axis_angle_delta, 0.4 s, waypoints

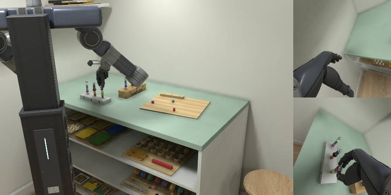R 473 -249 122, 0 -1 -100, 95 32 -1, 20, tips 15 29 124, 24 64 125, 7 65 125, -10 41 61, -22 39 55. L 495 182 246, 0 0 -100, -100 0 0, 96, tips 15 12 123, 21 -106 124, 4 -106 125, -13 -107 122, -28 -104 102. Base. Camera -1255 -245 683, 92 -15 -36, -17 -98 -2

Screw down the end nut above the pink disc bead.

right position: 0.0 -0.1 0.0; rotation: 0.01 0.00 1.00 47.3; thumb: 0.0 0.0 0.0; index: 0.0 0.0 0.0; middle: 0.0 0.0 0.0; ring: 0.0 -0.1 0.5; little: 0.0 0.0 0.3
left position: 0.0 0.0 0.0
base: 0.0 0.0 0.0
